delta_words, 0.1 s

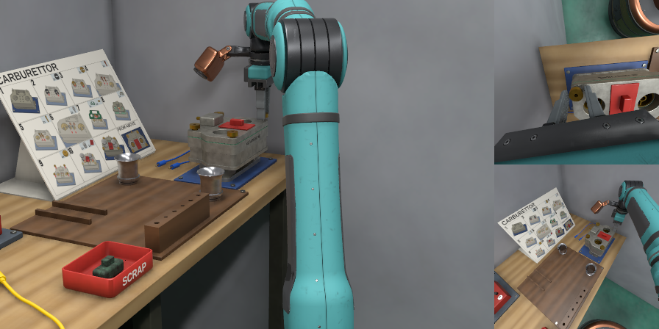R 38 414 1753, 0 100 0, -28 0 -96, 30. Camera 539, 0 30 95, 100 0 0

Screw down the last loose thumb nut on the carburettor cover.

R down 1 ccw 33
